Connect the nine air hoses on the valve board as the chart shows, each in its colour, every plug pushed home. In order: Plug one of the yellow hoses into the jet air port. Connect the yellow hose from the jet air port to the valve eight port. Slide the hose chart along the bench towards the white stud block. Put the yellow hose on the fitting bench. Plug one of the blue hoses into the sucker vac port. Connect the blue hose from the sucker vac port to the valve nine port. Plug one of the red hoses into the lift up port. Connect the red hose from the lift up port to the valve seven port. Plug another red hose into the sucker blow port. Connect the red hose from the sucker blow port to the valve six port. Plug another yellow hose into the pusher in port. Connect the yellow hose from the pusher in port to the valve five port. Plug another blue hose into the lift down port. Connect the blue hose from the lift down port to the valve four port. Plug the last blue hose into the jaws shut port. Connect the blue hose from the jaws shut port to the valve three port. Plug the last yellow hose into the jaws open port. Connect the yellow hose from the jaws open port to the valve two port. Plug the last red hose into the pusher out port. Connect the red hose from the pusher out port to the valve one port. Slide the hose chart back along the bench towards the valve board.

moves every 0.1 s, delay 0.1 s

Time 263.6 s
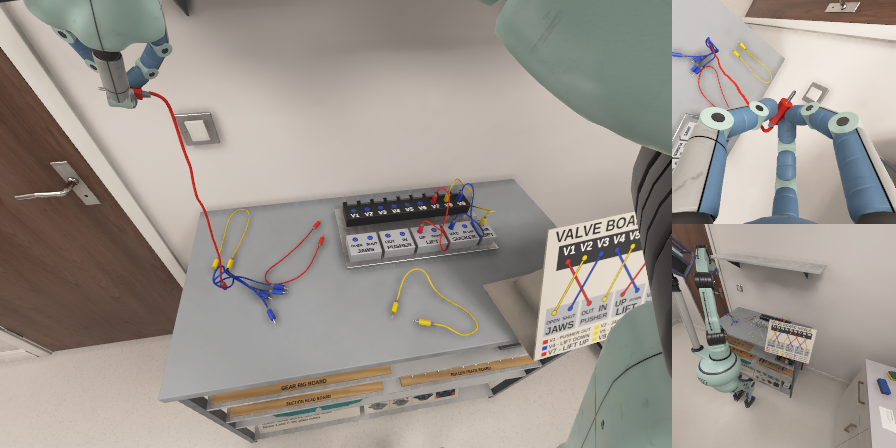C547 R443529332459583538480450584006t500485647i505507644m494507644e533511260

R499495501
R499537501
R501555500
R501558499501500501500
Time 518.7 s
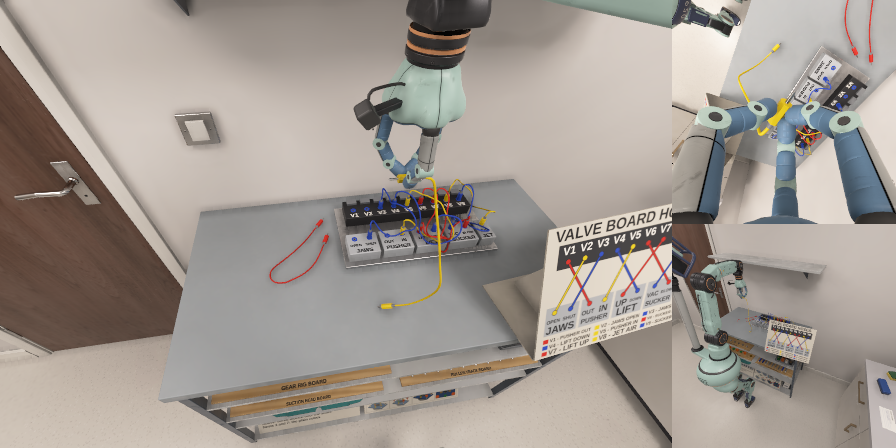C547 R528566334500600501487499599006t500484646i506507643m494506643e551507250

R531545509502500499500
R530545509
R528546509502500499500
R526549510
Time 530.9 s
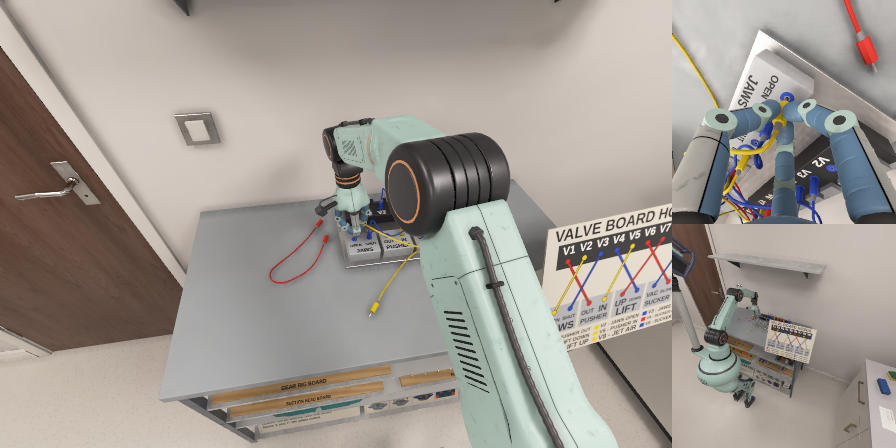C547 R514646378514598484487518598006t500488647i507503645m489508647e530551312

hold
Rt500510495i491496496m512490493
Rt500509496i493498497m510491494
R500500500
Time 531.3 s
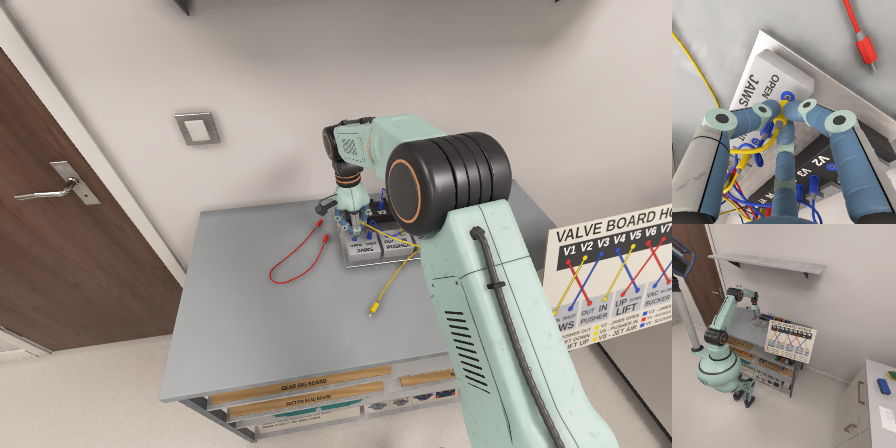C547 R514645378514598484487518597007t500488647i508504646m489508647e530550312

hold
R500502500
R500503499501500498500
R497504497506499493500t500510495i492497496m511490493
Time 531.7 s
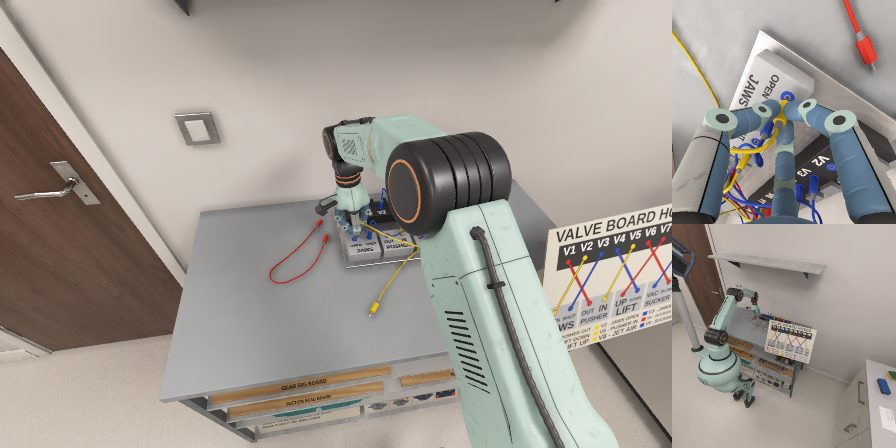C547 R514646378515598484487518598007t500488647i508504646m489508647e530550312

R495505496510498489500t500511494i490497495m512490492
R496504497507499491500t500512494i490496495m514489491
R498503499i489496494
Rt500512494
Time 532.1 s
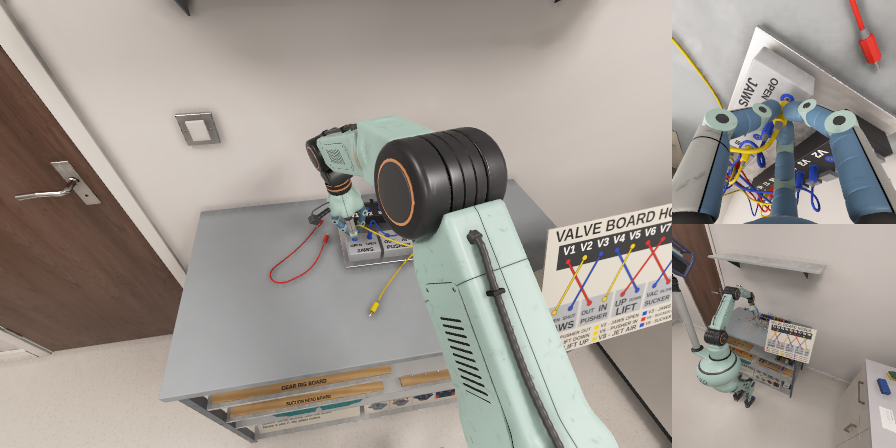C547 R513646377526596494487510599007t500488647i507504645m488508647e526547309

hold
hold
Rt500515492i487494492m518487488
R500503500t500521487i479489485m526482480
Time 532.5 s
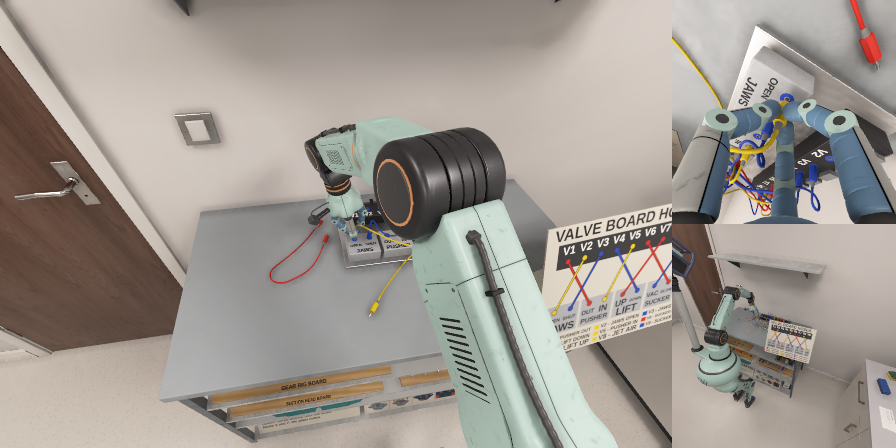C547 R513646377526596494487510599007t500488647i507503645m488508647e526548309

R500505500t500524485i476488482m529481477
R500508500501500499500
R500510500m529480476
R500510499i477489483
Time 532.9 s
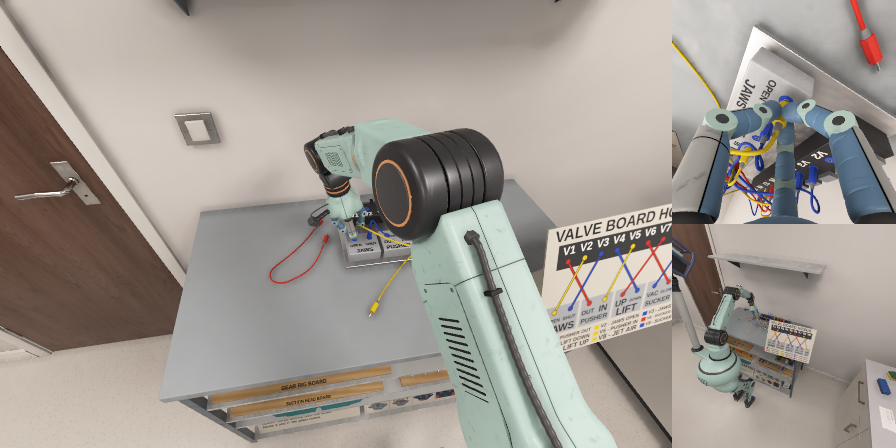C547 R513647377527596494488509599005t500489646i506503644m489508647e526548309

R500511500500499499500
R500512500m528480477
R501511500i476487481m528482478
hold
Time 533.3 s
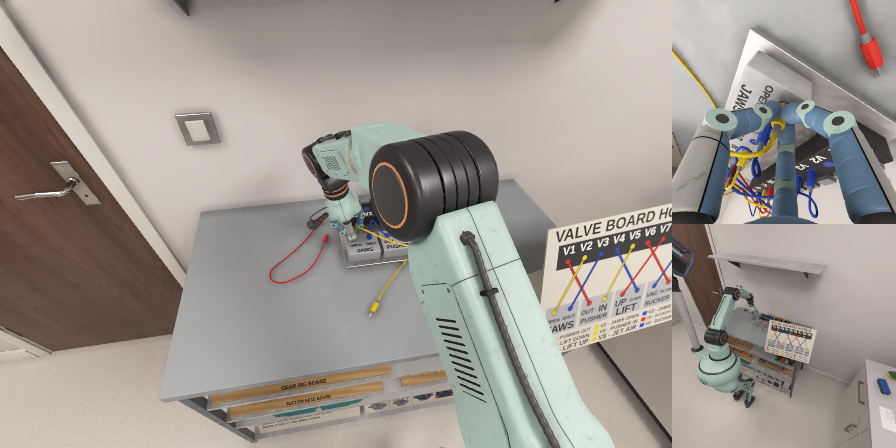C547 R512649377528596495487509599004t500489646i505503644m490509646e525549309

R502504500
R502501500
hold
R502501500t500522486i478487482m527480478
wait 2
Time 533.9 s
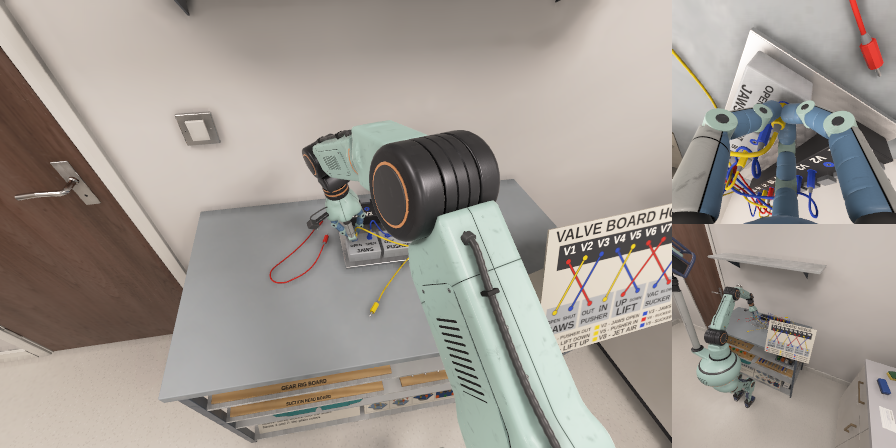C547 R512649377528596495487509599004t500489646i505502644m490509646e525548309

Rt500512494i488493492m514489491
R502500500t500501500i499500500m500500501
Rt500498500i502501500m498501500
R502499500t500496500i503502500m497502500
R501495500t500490499i511507500m491504499
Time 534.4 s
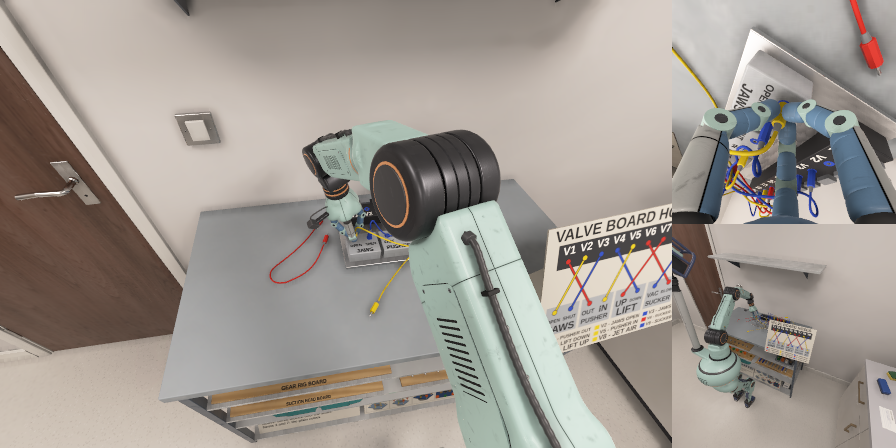C547 R513649377528596495487509599008t500487647i507503644m489511647e525548309

R501490500t500478499i523514501m480508499
R500482499t500482500i523514502m484506500
R500475499500501501500t500489501i514508502
R500465500501503504500m497501500
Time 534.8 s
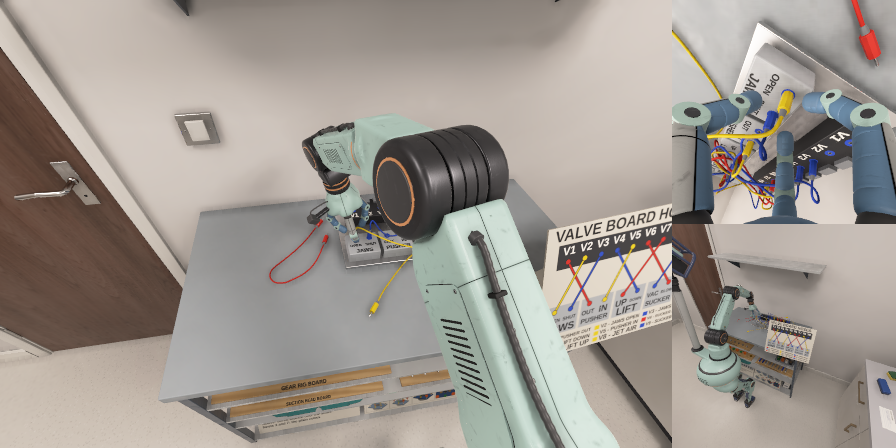C547 R513643377528596495487509599048t500467646i527516646m473517646e526546308

R501458500502506509500
R502455499504511517500i499500500
R503460499506513521500
R503475500505509515500
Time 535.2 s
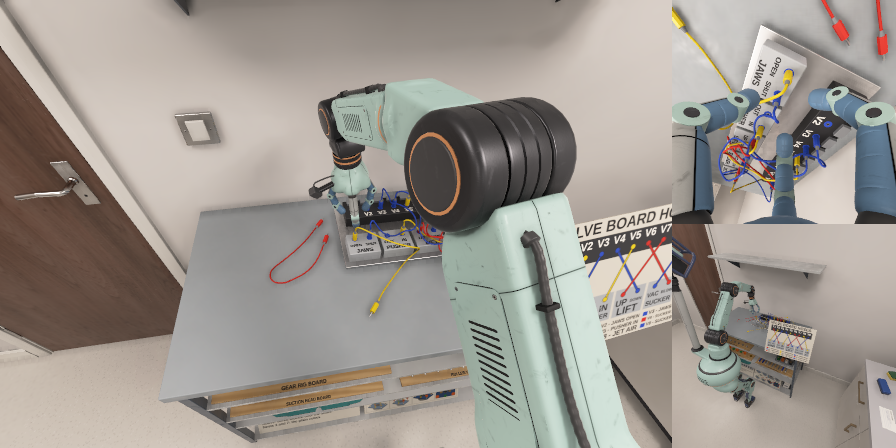C547 R513625377510600498498503600051t500467647i529517646m472517646e532537301

R501492500
hold
hold
R504503480500492500500t500507499i495497500m504497500
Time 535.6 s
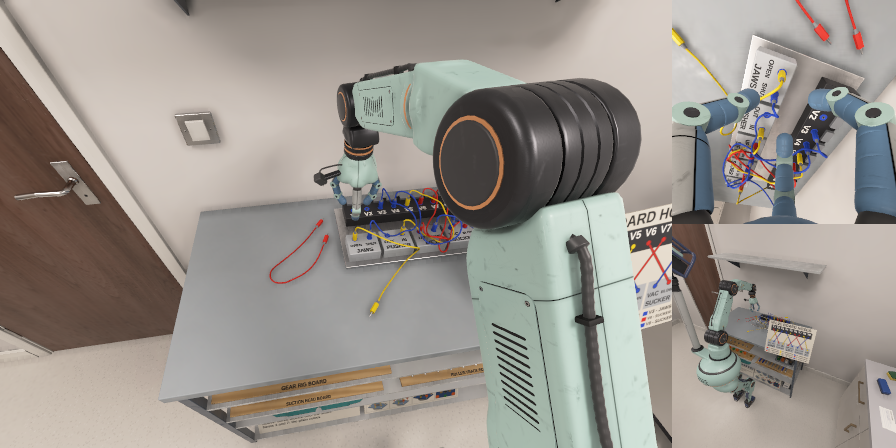C547 R513621377501600500503500600051t500467647i529517646m472517646e536531297

R509505460500484500500t500503499i499499500m501498500
R511505451500480500500t500508498i492495498m508494498
R512506451499478500500t500504500i496497500m504497500
R511508452499476499500
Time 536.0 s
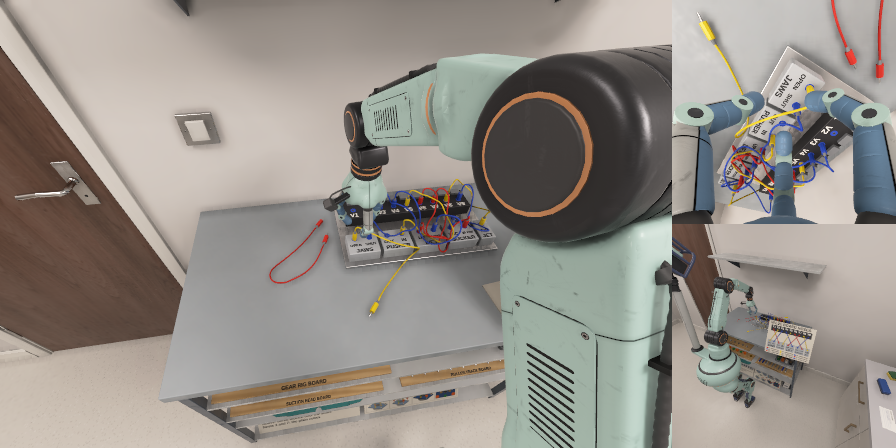C547 R516624361500600501480499598040t500472646i524514646m476514646e539523288

R511511454499476499500t500503501i498499501m502499501
R510518457499476500500t500504501i497498501m503498501
R509526462499477500500t500504499i495497498m505497498
R507536470499476499500t500510496i487492494m514493494
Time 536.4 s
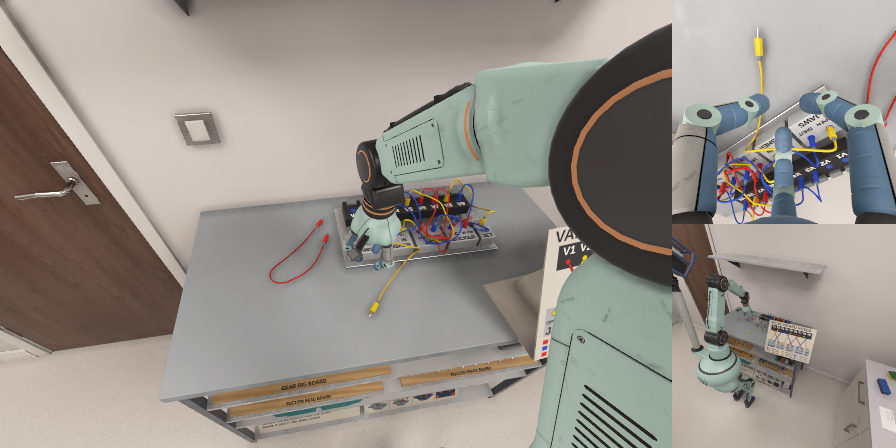C547 R521630341500600501446500584032t500477647i521512647m479512647e542515275

R505543478499476499500t500501500i499499500m501500500
R504547485499476500500t500498501i502501502
R503544490500478501500
R501527495500487500500
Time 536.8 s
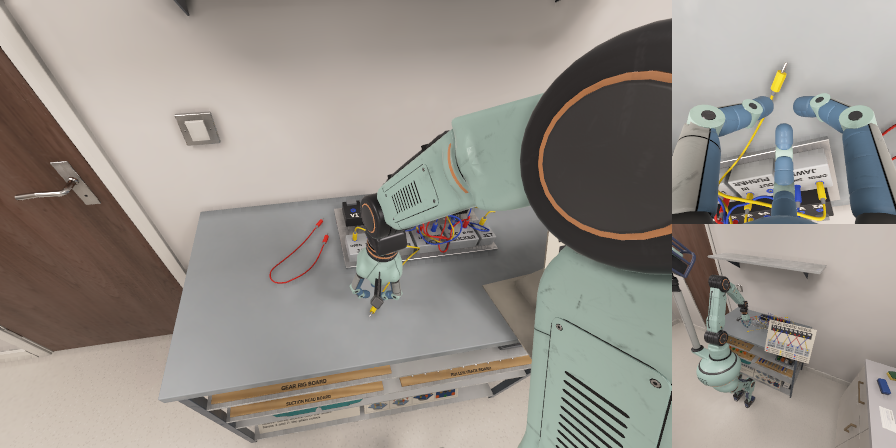C547 R523648332500600500420501560025t500479646i518510646m483510646e541517279

R500509498
hold
hold
R501510500500500501500i499500500m501500500
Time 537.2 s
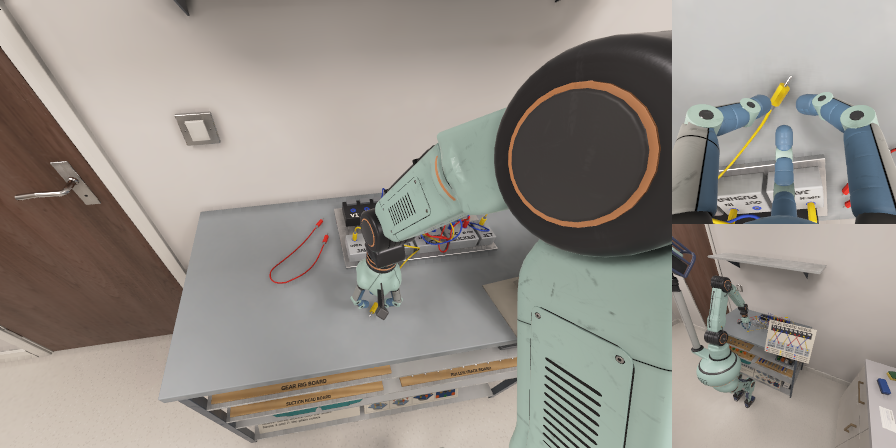C547 R523653331501600500416501554028t500478646i519510647m481511646e540520283

R502519501t500504499i494497498m505497498
R501521501t500500501i499500500m500499500
R500517500501500500500t500505498i493496497m506496497
R500511499t500500501i502501501m499501501
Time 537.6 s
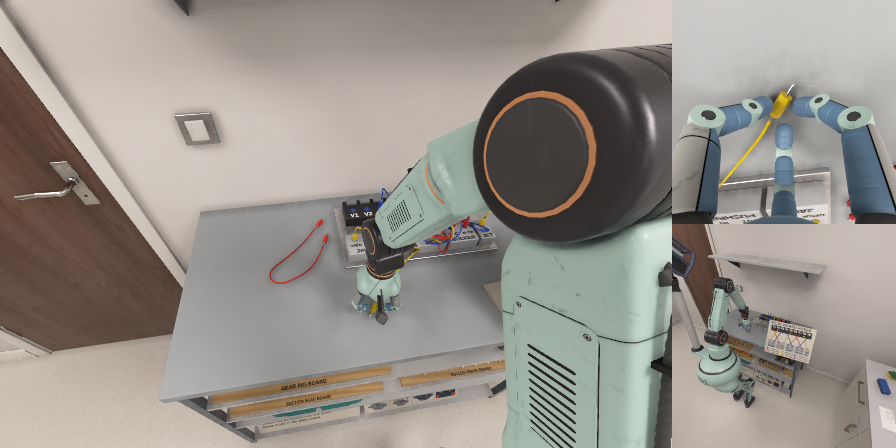C547 R523660331500600500416500554023t500479646i516509646m483509646e539523287

R500505500m499501501
Rt500498501
hold
Rt500497501
